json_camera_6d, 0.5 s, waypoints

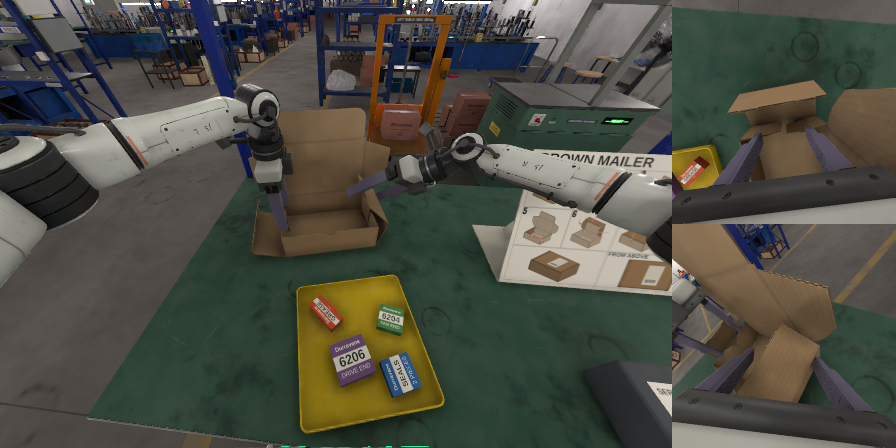R 80 -81 613, -72 24 65, 68 4 74, 108. L -137 -29 584, 1 70 72, -12 -71 69, 79. Base. Head 0 46. Camera 484, 0 -70 -71
{"right": {"position": [0.080, -0.081, 0.613], "rotation": [-0.153, -0.970, 0.187, 0.677, 0.035, 0.735], "gripper": 0.108}, "left": {"position": [-0.137, -0.029, 0.584], "rotation": [-0.993, 0.090, -0.076, -0.118, -0.710, 0.695], "gripper": 0.079}, "base": [0.000, 0.000, 0.000], "head": [0.001, 0.799]}

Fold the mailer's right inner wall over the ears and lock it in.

{"right": {"position": [0.076, -0.084, 0.620], "rotation": [-0.155, -0.970, 0.186, 0.625, 0.049, 0.779], "gripper": 0.069}, "left": {"position": [-0.138, -0.012, 0.597], "rotation": [-0.993, 0.083, -0.079, -0.115, -0.704, 0.701], "gripper": 0.080}, "base": [0.000, 0.000, 0.000], "head": [0.000, 0.797]}
